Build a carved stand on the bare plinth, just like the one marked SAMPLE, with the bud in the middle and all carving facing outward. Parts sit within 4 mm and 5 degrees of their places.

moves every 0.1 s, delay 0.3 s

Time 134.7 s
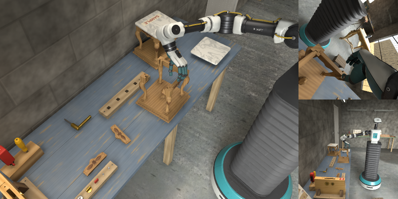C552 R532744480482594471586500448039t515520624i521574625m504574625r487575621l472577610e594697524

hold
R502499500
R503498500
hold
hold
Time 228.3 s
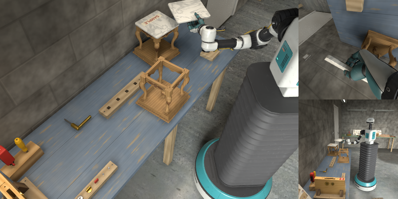C552 R564733588471468590491595531015t515535624i520565626m504566625r488566621l472560609e650742544

Rt505526489r500497500l501499499 B473525569
B472526574
B471526576
B470527577
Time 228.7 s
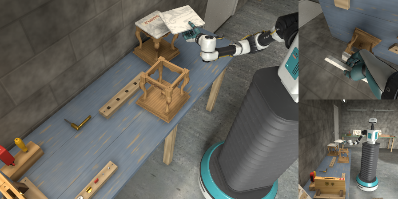C552 R551733557454467583484595529015t515535624i520565626m504566625r487566621l473560609e644742533

B471526575
B472525572
B475523565
R501495501502500502500 B479520556
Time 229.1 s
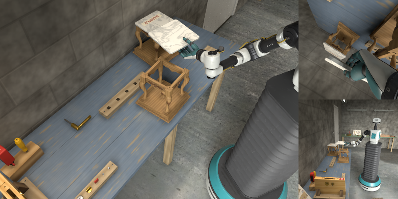C552 R544733525438467572479595525016t515535624i520565626m504566625r487566622l473560609e639742519

B482517547
B486513537
B491509526
R500496499502500503500 B495505513
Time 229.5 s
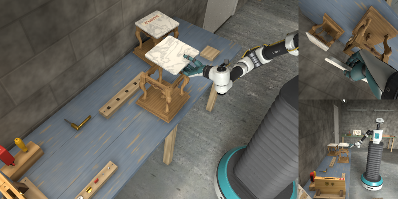C552 R543732494426468559475595521016t515535624i520565626m504566625r487566622l473560609e638741507

R500496499
hold
hold
Rt504526489i500479492r500496499l499500500
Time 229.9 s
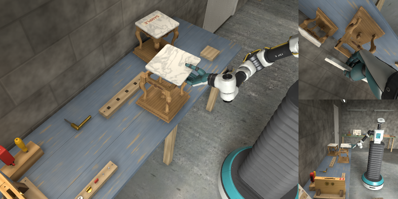C552 R544733483422468553474595519016t515535624i520565626m504566625r487566622l473560609e638741504

R502493498500500504500
hold
hold
R501495500
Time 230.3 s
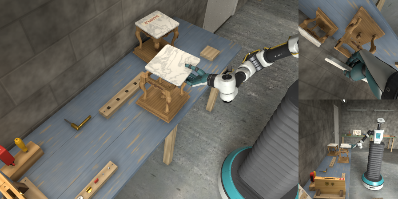C552 R544733484422468554474595519016t515535624i521565625m504566625r487566622l473560609e638742503

hold
hold
R502506500
R503517500
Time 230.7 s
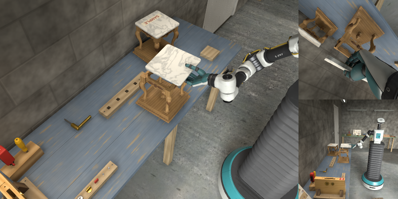C552 R544733484422468554474595518016t515535624i522565625m504566625r487566622l473560609e638741504

R503526501
R503527502501500504500
R503525502
R503519501502500504500
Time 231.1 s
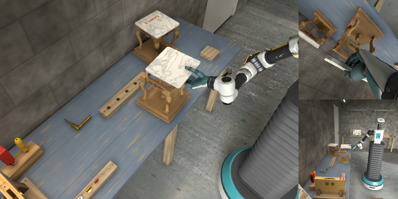C552 R545740484422468554474595518015t515535624i522565625m504566625r487566622l473560609e642744502

R502507500
R501499500
hold
hold
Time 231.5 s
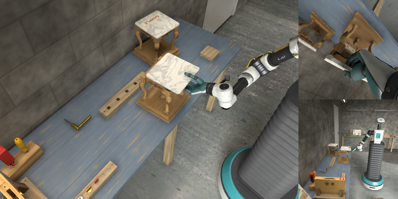C552 R545750485423467554473594519016t515535624i522565625m504567625r487566622l473560609e646747500

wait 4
R500498500499500503500
R499501501496500502500
R498503502495500501500
R498502502496500501500
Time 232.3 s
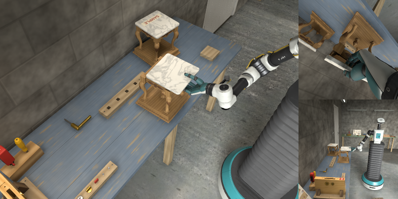C552 R545750485423467554473594518015t515535624i522565625m504566625r487566622l473560609e646746500

R499499501497500501500
R501497500498500500500
R501496500498500499500
R501496500498500499500
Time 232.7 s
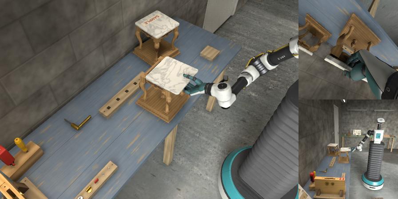C552 R544753486422474556476596511016t515535624i522565625m504566625r487566622l473560609e645745502

R501496500498500499500
R501497500498500498500t505526489r501496499l501499500
R501498500498500498500
R500498500498500498500
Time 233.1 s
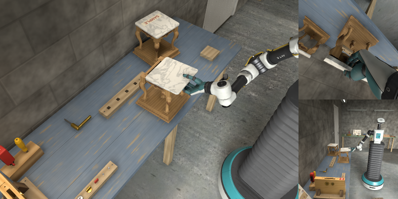C552 R544753486421479557480598508015t515535624i522564625m504566625r487566622l473561609e644744503

R500500500498500498500
R500500499498500498500
R501501499498500499500
R501504500497500496500t503520492i499485495m500493497r500497499
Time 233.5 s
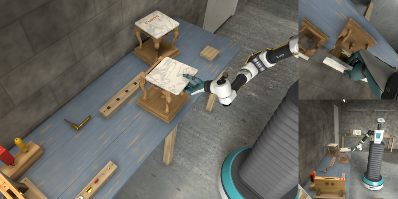C552 R544754486420484557484599505014t515535624i522564625m504565625r488566622l473561609e642743504

R501504500497500496500t501507498i499495499m500498499r500499500l500499500
Rt500500499i500502500m500502500r500502500l500502500
Rt500499499i500505500m500505500r500505500l500504500
Rt500497499i501507500m500507500r500507500l500506500
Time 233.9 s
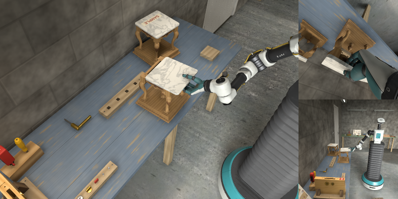C552 R544755486419489558488599502015t515533624i522562625m504564624r488565621l474560609e641742505

Rt500489500i500509500m500508500r500507500l500511501
R501501499t501489500m500504500l499511501
Rt501491500i499503500m500503501l499508500
R501499498t500498500
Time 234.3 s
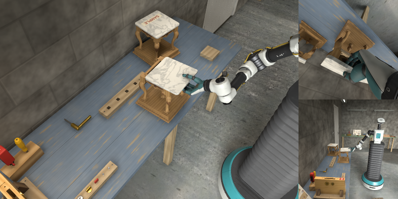C552 R544756486419490558488599501031t515524624i522570625m504571624r488573621l474569609e641742505

R502497495499501497500m500502502l500502500
R504495491498501494500m500502501l500501500
R505494488498501493500m500501500
R505494487498501493500m500499499
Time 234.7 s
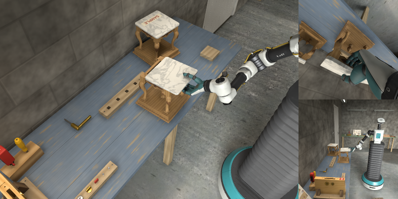C552 R544756486419492558490600501038t515520624i521573625m504573625r488574621l473575609e641742505

R506494487498500493500
R506494488497500493500i500501500r500498500l500499500
R506494490497500493500t500505500i500499500m500499500
R506494492497501494500t500504500i500497500m500497500r499497500l500497500
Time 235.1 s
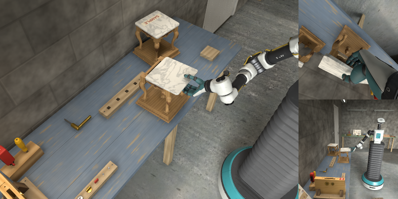C552 R546754481419501559500600498038t515520624i521573625m504573625r488574621l473576609e639744500

R507495494496501494500t500507499m500498500
R507495494496500495500t500500501m500498500r500499500
R504496496498500497500t500507499i500497500m500498500
Rt500498500i500501500m500501500
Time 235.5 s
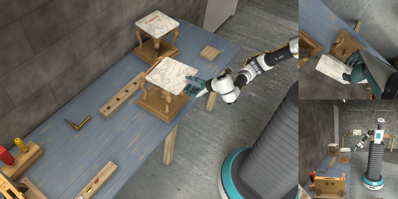C552 R549753478420512559510599493031t515524624i521570625m504571625r487571621l473573609e637744498

Rt500498500i500501500m500500501
hold
Rm500499500
R501498499
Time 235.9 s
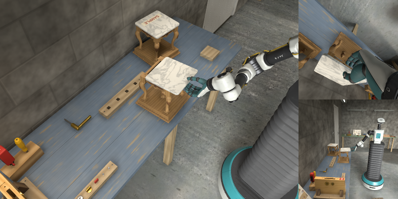C552 R550753477421515559512599491030t515526624i521570625m504571625r488571621l473573609e636743499

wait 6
R499500498
hold
R500500499
hold
hold
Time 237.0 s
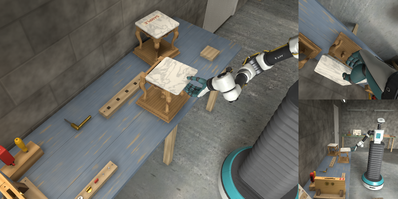C552 R549753477421515559512599491031t515524624i521570625m504570625r488571621l473573609e636744498

hold
R500498500
R500498501t500504500i500496500m500495500r500495500l500495500
hold
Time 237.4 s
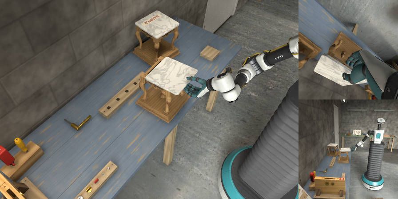C552 R549753477421515559512599491031t515524624i521570625m504570625r488571621l473573609e636743498

Ri500496500m500495500r500495500l500495500
Rt500503500i500496500m500495500r500495500l500495500
Rt500503500i500496500m500495500r500495500l500495500
Rt500503500i500496500m500495500r500495500l500495500
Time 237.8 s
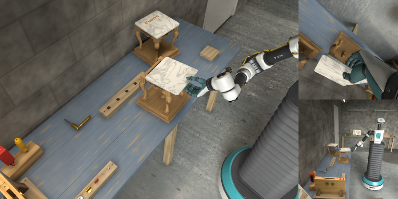C552 R549753478421515559512599491023t515528624i521566625m504565625r488566621l473568609e636743499

Rt500503500i500496500m500495500r500495500l500495500
Rt500504500i500496500m500495500r500495500l499495500
Rt500504500i500496500m500499500r500495500l500495500
Rt500504500i500496500r499500500l500495500
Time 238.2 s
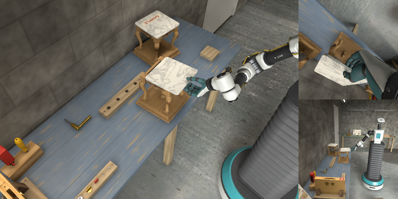C552 R549753478421515559512599491015t515531624i521562625m504559626r488560622l473562609e636743499

Rt500504500i500496500m500501499r500501500l500495500
Rt499500500i500499500m500499499r500499499l500497500
Rt501511496i499494498m500495498r501497499l500499500
Rt502522491i499488495m500492497r501496498
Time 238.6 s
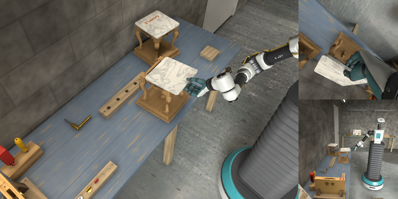C552 R549753478421515559512599491009t515534624i521558626m504559626r487559622l473555609e636743499

Rt504530486i499484493m500490496r501495498
R501502499501499501500i499484493
R501505499502500502500m501490496
R499505501501500502500
R495503503m501491496
R493501504
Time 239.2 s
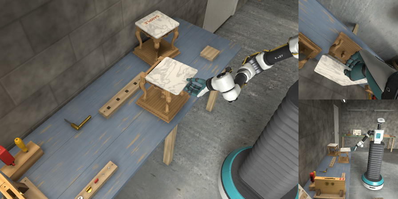C552 R549753478420514559511599492005t515536624i521556625m503557625r488557621l473554609e637744499

R493501505
R493502505
R491502506
R490502506500500500500
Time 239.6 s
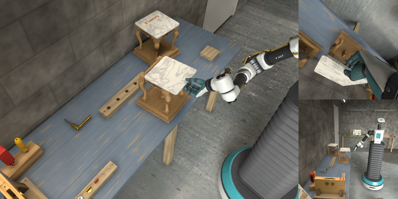C552 R548754479420512559510599493005t515536624i521556625m504556625r488557621l473554609e636742500

R490502506
R491502506
R491502506
R491502506
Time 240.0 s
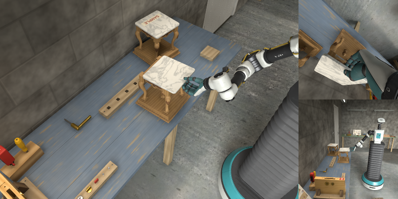C552 R545754481420512559509599493005t515536624i521556625m504556625r488557621l473554609e634740502

R491501506
R491501506
R492501505
R493501504500500501500
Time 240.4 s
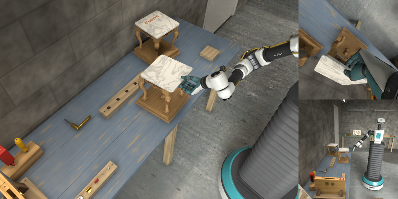C552 R542754483420512559509599493005t515536624i521556625m504556625r488557621l473554609e632738504

R494502503
R497499501501500502500
R500498499
R501498498501500502500
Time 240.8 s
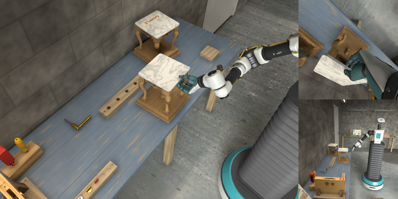C552 R539756485420512559509599493005t515537623i521557625m504557625r488558622l473554609e631737505

R502498497
R504498496
R505499495
hold
